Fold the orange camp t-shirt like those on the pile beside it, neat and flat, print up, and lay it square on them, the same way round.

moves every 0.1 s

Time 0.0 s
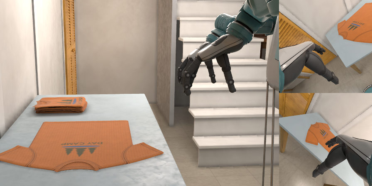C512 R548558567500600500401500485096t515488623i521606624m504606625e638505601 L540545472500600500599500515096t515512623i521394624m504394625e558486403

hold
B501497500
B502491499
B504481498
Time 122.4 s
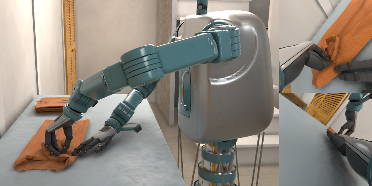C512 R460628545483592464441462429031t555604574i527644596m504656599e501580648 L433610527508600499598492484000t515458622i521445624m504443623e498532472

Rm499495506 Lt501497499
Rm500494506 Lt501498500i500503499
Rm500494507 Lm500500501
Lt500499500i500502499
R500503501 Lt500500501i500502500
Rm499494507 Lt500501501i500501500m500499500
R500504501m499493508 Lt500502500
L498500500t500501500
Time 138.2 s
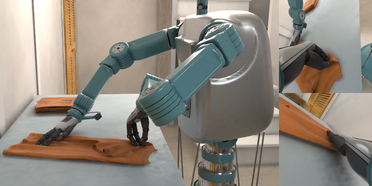C512 R424626566492594466444467424029t555604574i527643598m505653601e476545644 L498611552517597486576478439002t516461624i521445624m504445625e510555470

R502504484503490497500i500502497e496489464 L502502513499490499500
R503504485503490497500i500501498 L501502512500491500500m499500500
R503504485503491498500 L501502511500491500500e493507515
R504504486503492498500m500490510 L501502510500492499500
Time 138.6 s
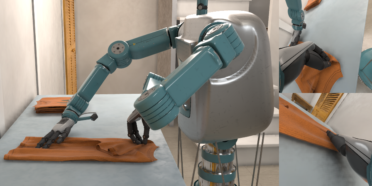C512 R423626560496594465454468417029t555604574i527642599m505653602e475543632 L499611557520597488583477450001t516461624i521445624m504445625e507559476

R504505486503492498500 L499502509500493499500
R504505487503493498500i500503496m499491510 L499502508500493500500i500498501
R505505489503494498500i500503495 L499502507499494500500
R504505494503496498500i501504494
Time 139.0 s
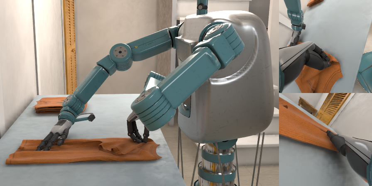C512 R424626555500594465461468414029t555604574i526642599m505654602e477545625 L499611560521597490588476458001t516461624i520446624m504445625e505561481

Ri501503496
Ri501502497m500491509
Ri500501498
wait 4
Ri500503496m500490509
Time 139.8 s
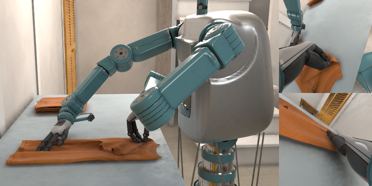C512 R424626555500594465462468413029t555604574i526642599m504654602e477546623 L499611560522597489588476459001t516461624i520446624m504445625e505561482

Ri501503495
Ri501503495m500490508
R504500500504500499500i500502497e497493505 L499500501500500498500t499501500i501496501m500499501
R504493500505502499500e493484511 L499498501499500497500i501497501m500498501
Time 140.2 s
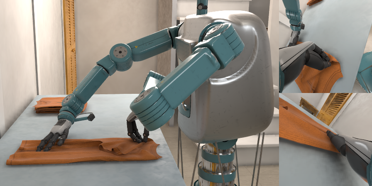C512 R424625554500594467462469413028t555604574i527642599m504651603e477545624 L499610560523597489587475459002t515462624i521445625m504445625e505561482

R503487501505505499500m500490510e491477514 L499496501498500496500t500507500i501493501m500493501
R502482500505506499500m500492508e491475513 L499495500498500496500t500504500i500496501m500496500
R501479499505507499500 L496491500498500496500t500506500i500494500m500494500
R500478499504508500500i501502497m500504497 L492486500498500496500t500508500i500492500m500492500
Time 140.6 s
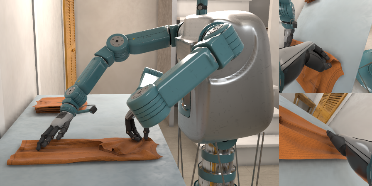C512 R425618555498596473453475415023t555604574i526641600m504643612e474535630 L498607560529595487586468460014t515467624i521439625m504439625e503560483

R501479501504509500500m500508493 L490483500498500497500i500493500
R502481502504509500500 L489483499498500497500
R502480504504510500500m500506494 L490483499499500497500
R503480507504511499500 L490482499499500497500i500501500
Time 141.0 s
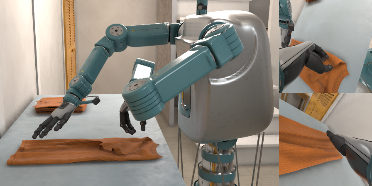C512 R425609556494598479441480422027t555604574i527641600m504652603e472525634 L494600560533593485584464460026t515473624i521433625m504433626e499555484

R504480511504511499500 L488485497499498499500t500505500i500495500m500495500
R505481514504512499500m500501499e500480515 L486490495500496502500
R507481517504512498500e501483520 L483493492501494504500t500505500
R508482519505512498500e501488520 L480492490502493506500
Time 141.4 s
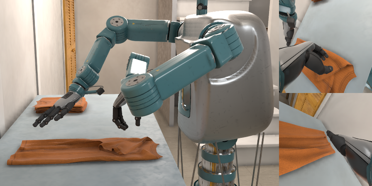C512 R428601563493599486428485432028t555604574i527641600m504653602e472517641 L488595558531594487588467466035t515478624i521428625m504428626e498552483

R508483522505513497500 L477490488502492507500t500501500
R508485524504513497500 L476489487501492507500
R508486526503513497500 L475489487501491507500
R509489527504512497500 L474489487502491507500
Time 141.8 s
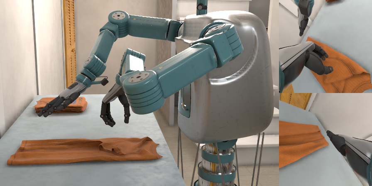C512 R431595573495600492416491447028t555604574i527641600m504653602e473512649 L477591553522597493594477476036t515479624i521428625m504428626e499549479

R509490528504512497500 L473489486502491507500e503490490
R509491528504512497500 L474489486501491508500
R509494527503511497500e505498520 L476490488501492508500
R509495526503510497500e505502520 L478490489502492507500
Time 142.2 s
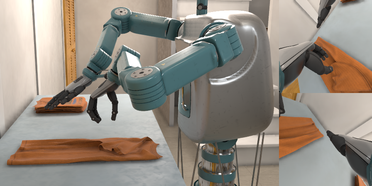C512 R435591585498600497408497461028t555604574i527641600m504653602e475508657 L466587547512599497598487488036t515479624i521428625m504428626e500546475

R508497524502510497500e505499516 L480491490502493505500
R507497521502509498500 L483493491501494505500
R505499514 L489496494
R502500507501502499500
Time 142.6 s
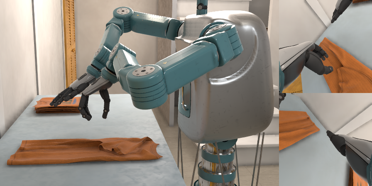C512 R438590593500600500404500470028t555604574i527641600m504653602e477507663 L460584544507600499600493494036t515479624i521428625m504428626e501545473

hold
hold
hold
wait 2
L501500501
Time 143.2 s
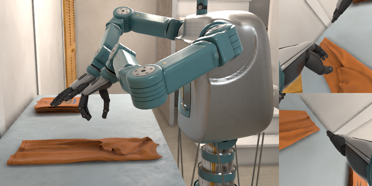C512 R438590593500600500404500471028t555604574i527641600m504653602e477507663 L460584544507600499600493494036t515479624i521428625m504428626e501544473

hold
hold
hold
B500506500
B500519500
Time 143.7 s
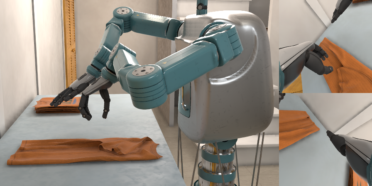C512 R438590592500600500404500471028t555604574i527641600m504653602e478507662 L460584544507600499600493494036t515479624i521428625m504428626e501545472

L500500498 B500534500
B500546500
B500552500
B500551500
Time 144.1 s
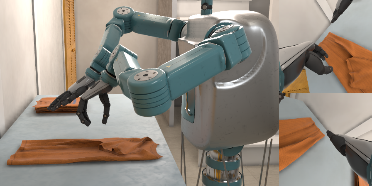C512 R440590574500600500404500471028t555604574i527641600m504653602e479507644 L462584526507600499600493494036t515479624i521428625m504428626e503545454

B500542500
B500529500
B500513500
hold
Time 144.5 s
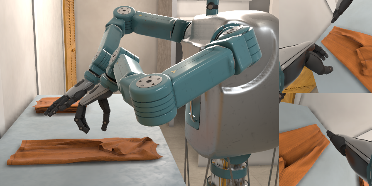C512 R441590560500600500404500471028t555604574i527641600m504653602e480507630 L463584511507600500600493494036t515479624i521428625m504428626e504545440

hold
hold
hold
hold
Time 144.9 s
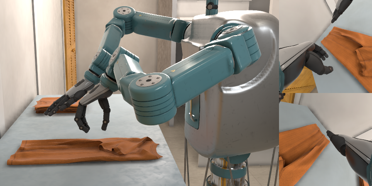C512 R441590561500600500404500471028t555604574i527641600m504653602e480507631 L463584513507600499600493494036t515479624i521428625m504428626e504545441

hold
hold
Rt509494503i499499501m500498502
Rt523470519i497488512m500489511
Rt516440537i496478518m500472519
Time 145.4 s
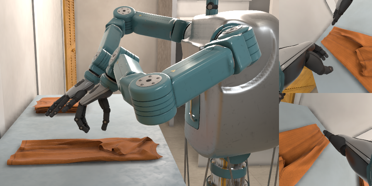C512 R441590561500600500404500471036t571589583i525633608m504647608e480507631 L463584513507600499600493494036t515479624i521428625m504428626e504545441

Rt484416546i496470519m500467519
Rt446412533i497477513m500468513
Rt445438514m500480505
Rt466466500m500488502
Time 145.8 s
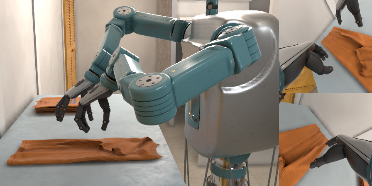C512 R441590561500600500404500471096t526496625i521606624m504610625e480507631 L463584513507600499600493494036t515479624i521428625m504428626e504545441

Rt489486497
Rt493495498
hold
hold
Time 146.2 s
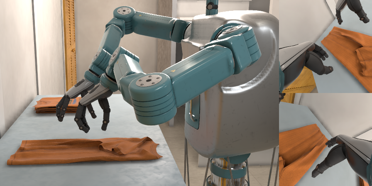C512 R441590561500600500404500471096t516487623i521605624m504607626e480507631 L463584513507600499600493494036t515479624i521428625m504428626e504545441

R500504499e499521509 L500504500e502513503
R500512499e500557520 L500511500e504536507
R500521501500500499500e501582524 L499520500e505553511
R499523502e504587518 L499523500e504558513
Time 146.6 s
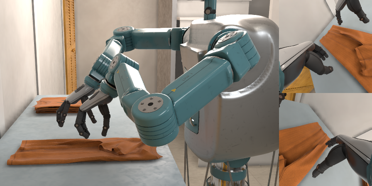C512 R441596560501600500404501471096t515487623i521605624m504607626e480527637 L463590512508600499600492494036t515479624i521428625m504428626e505557443

R499519501e506582510 L500520500e502554515
R500512500500500501500e509571503 L501512500e504544516
R500503501e511549499 Le505528514
Re507523498
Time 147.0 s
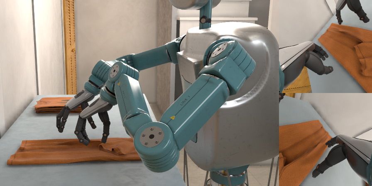C512 R441600561501600500404501471096t515487623i521605624m504607626e483555639 L463594512507600500600493494036t515479624i521428625m504428626e507576449

R501500500
hold
hold
R495498499499501500500t500504502i500496501m500498500 L494499500501500500500
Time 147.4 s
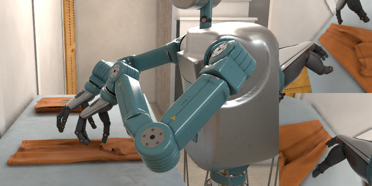C512 R441600561501600500404501471096t515488623i521605624m504607626e484557639 L463594513507600499600493494036t515479624i521428625m504428626e507576450

R491497499498501500500t500510502i500489501m500492500 L487499500502500501500
R487496498498501500500t500514501i500485501m500488500 L482500501502500501500
R486496498498501500500t500512500i500488500m500489500 L481501501502500502500
R485496497497501500500t499510500i500489500m500488500 L479500501503500502500
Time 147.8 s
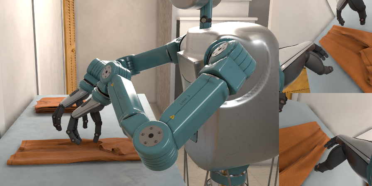C512 R435599560501600497404500472074t516503624i521589625m504594625e483556638 L455594513505600502600495494036t515479624i521428625m504428626e506575450

R484497498497502500500t499511500i500488500m500488500 L477500500503500502500t500499500
R482497498497502500500t500513500i500488500m500488500 L475500501503499502500
R481497497497502500500t500511500i500488500m500488500 L474500501503499502500
R480497496497501500500t500510500i500493500m500488500 L473500501503500502500
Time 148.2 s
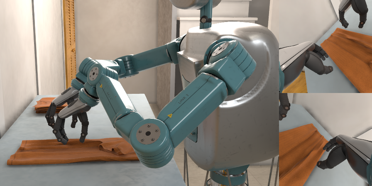C512 R428597559501600492403499475046t515516625i521575626m504579626e482556636 L445594514503600507600497495036t515478624i521428625m504428626e504574452

R479497497497501500500t500509500i500495500m500489500 L473501501503500502500i500501500m500501500
R479498497497501500500t500502500i500496500m500494500 L472501501503500502500
R479499496497502500500t500503500m500496500 L471500502503500502500
R478499496t500502499 L470500501502500502500
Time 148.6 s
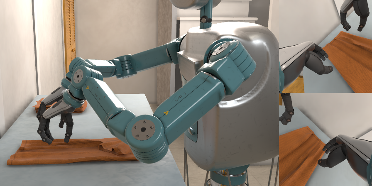C512 R419597557501599489403499477034t515521625i521570626m505571626e480556632 L432594514501599511600499494035t515478624i521429625m504429626e501573455

R478499496498501500500t501507499i500495499m500497499e494495489 L471501502502500502500
R479499496t500501500i500499500m500499500 L471501502502500502500
R479500496498501500500t500500501i500501500m499500500 L471501502
R478500495t500498500 L470501502501499501500
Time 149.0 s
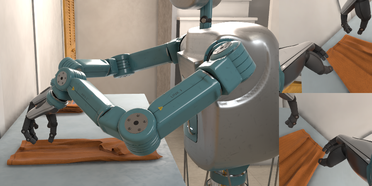C512 R410596555502599486403499478030t515524625i521569625m504569625e478554626 L420594515500599513600501494035t515478624i521429625m504429626e497570460

R478500495m500501500 L471501502501499501500t500499500i500501500m500501500
R477503494500500501500 L471501502501500501500
R476506492 L471502502
R476508492 L470505503
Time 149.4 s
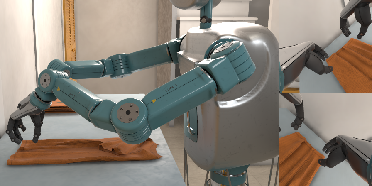C512 R400598552502599486403498478032t515523624i521570625m504570625e475553618 L408595516500599514600501494033t515477624i521430625m504430626e492566468

R478510492 L469508503
R483512494 L471512503
R488513496 L475515502
R493513498 L483517502
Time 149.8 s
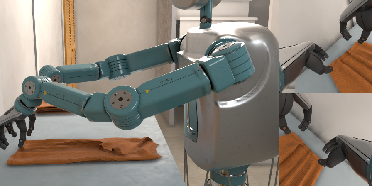C512 R393603550501599486403498478032t515523624i521570625m504570625e474553607 L396601518500599514600501494033t515477624i521430625m504430626e487560478

R498514499 L491517501t500499500
R500515500 L496518500
R500516500 L499518500
R500515500 L500519500
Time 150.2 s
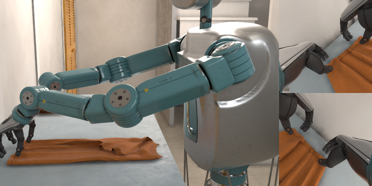C512 R393609550501599486403498478032t515523624i521570625m504570625e475555605 L395608518500599514600501495032t515477624i521430625m504430626e487560482

R500513500 L500517500
R500508500 L500510500
L500504500
hold
Rt499500501
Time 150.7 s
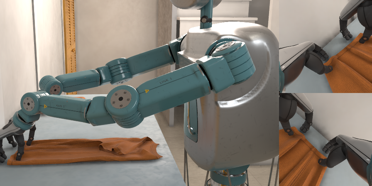C512 R393611550501599486403498478031t515524624i521570625m504570625e475556604 L395611518499599514600501495032t515476624i521430625m504430626e487561484

hold
R500503500i500499500m500499500 Lt500498500i500502500m500501500
Rt500505499i500496499m500497499 L501503500t501494499i500504499m500503499
R501503501t500503500i500498500m500498500 L502503500t500499500i500501500m500501500
R502503501t500503500i500499500 Lt501496499i500502499m500502499
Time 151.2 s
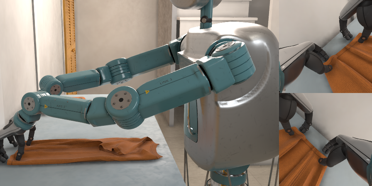C512 R393611550501599486403498478027t515526624i521567625m504568625e475557604 L395611518499599514600502495027t515474624i521432625m504431625e487561483

Rt500506499i500498500m500499500 L501502499t500500501i500501500m500502500
R501503501t500502500i500497500m500497500 L502502499t500501500i500500501m501500500
R502503501t500503500i500498500m500499500 L502502499t500497500i500502500m500501500
Rt500500501m500498500 L502503500t500497500i500503500m500504500
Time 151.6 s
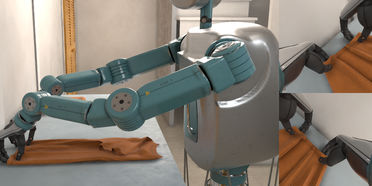C512 R394611550501599486403498478021t516530624i521565625m504566625e475557606 L396611518499599514600502495024t516472624i521434625m504433625e488562482

R502503501t500503500i500496500m500495500 L502502500i500505500
R502503501t500501500i500498500m500499500 L502502499t500498500m500504500
R502503501t500506498i500495499m500498499 L502502499t500498500i500505500m500504500
R502503500t499503500i500497500m500496500 L502502500t500498501m500504501
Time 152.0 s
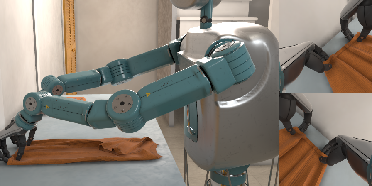C512 R395611550501599486403498478014t516533623i521561625m504563625e476557607 L397611518499599514600502495015t515468624i521439625m504438625e488563481

R502502500i500496500 L502502500i500504500m500504500
R502502501 L502502499t500497501i500503500m500503500
R502502501t500502501i500496500m500495500 L502502499t500496500i500504500m500504500
R502502501t500502501 L502502499t500498499i500502499m500502499
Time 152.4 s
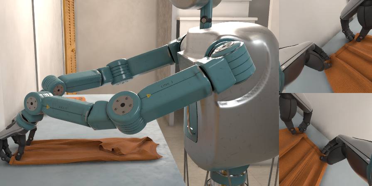C512 R395611550501599486403497478008t515535624i521558625m504558626e476558608 L397611518499599514600502495008t516465625i521443626m504442626e489564480

R502502501t500503500i500496500m500495499 L502503500t500493498i500506499m500504499
R502503501t500505500i500495500m500494500 L502502500t501488496i499508497m500505498
L502502500t501488496i499508497e501500495
Rt499504500i500495500m500495500e499497502 Le500499496
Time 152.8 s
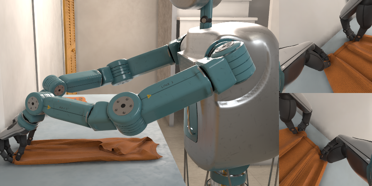C512 R396611551501599486403497478001t516538625i521554626m504554626e476558609 L398611518499599514600502495000t516460623i521446624m504446624e489564479

Rt499506499i500494499m500494499 L500501499t501491497
Rt499503500i500493499m500493499
Rt500506498i500496498m500497498
Rt500512496i499492497m500495497
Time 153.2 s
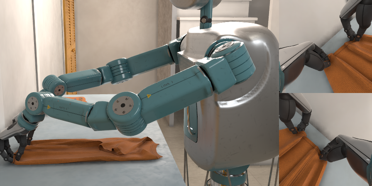C512 R396611551501599486403497478000t516538625i522553626m504552627e476557609 L398611518499599514600502495000t516460623i520446624m504446624e489564479

Rt500517494i498489496m500494496
R501503500t500518494i498488496m501493497
hold
hold
hold
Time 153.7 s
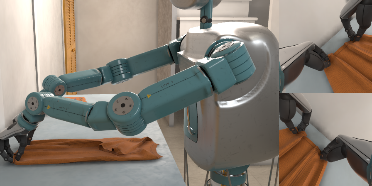C512 R396611551501599486403497478000t516539625i521552626m505550626e476557609 L398611518499599514600501495000t516460623i520445624m504446624e489564479

R501500501 L500498500
R502497501 L501495500
R502494500 L501492500500500501500
R502490500 L502490501
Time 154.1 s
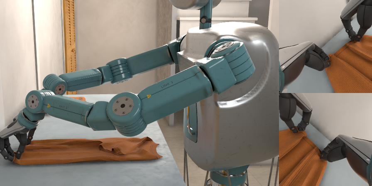C512 R397610551501599486403498478000t516539625i521552626m505550626e475557610 L399609517499599514600502495000t516460623i520446624m504446624e489564477

R502488500500500501500 L503489501
R502488501 L502489501
R502489500 L502489500500500501500
R502490500 L502489500
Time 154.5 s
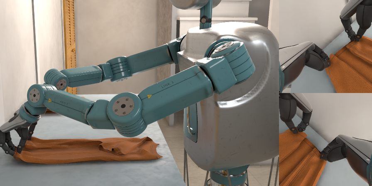C512 R397605551500599486403497478000t516539625i521552626m505550626e475555612 L400605518498599514600503495000t516460623i520446624m504446624e489564476

R502491500 L502491500
R501493500 L501493501
R501496500 L501496501
R500498499500500501500
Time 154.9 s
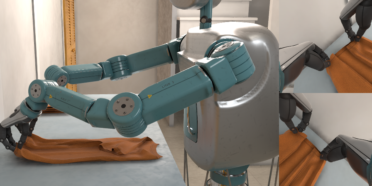C512 R398602551500599486403497478000t516539625i521552626m505550626e475554613 L400602518498599514600503495000t516460623i520446624m504446624e489564475

hold
R500501500
hold
hold
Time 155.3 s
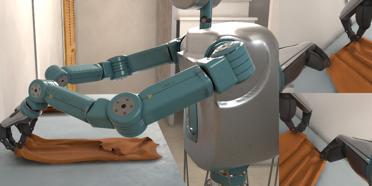C512 R398602551499599486403496478000t516539625i521552626m505550626e475554614 L400602518498599514600503495000t516460623i520446624m504446624e489564475

hold
R503494500 L503494500
R506487500 L506487501500500501500
R509482501499500501500 L509482501
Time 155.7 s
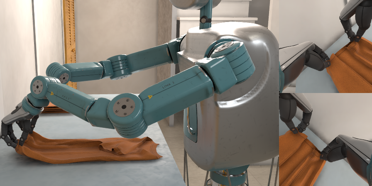C512 R400598551499599486403496478000t516539625i521552626m505550626e475554615 L402598518497599514600504495000t516460623i520446624m504446624e490564473

R511481502 L511481501500500501500
R513480502500500501500 L513480502500500501500
R514479501500500501500 L515480502500500501500
R516480501500500502500 L517480502500500502500
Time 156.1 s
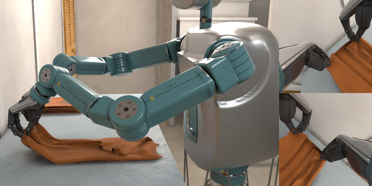C512 R405590551497599485403493478000t516539625i521552626m505550626e476552621 L408590519495599514600506495000t516460623i520446624m504446624e491564469

R518480502 L518480502
R519480502499500502500e503493516 L520480502501500502500
R521481502499500502500 L521481502501500502500
R522483502500500502500 L522483502500500502500
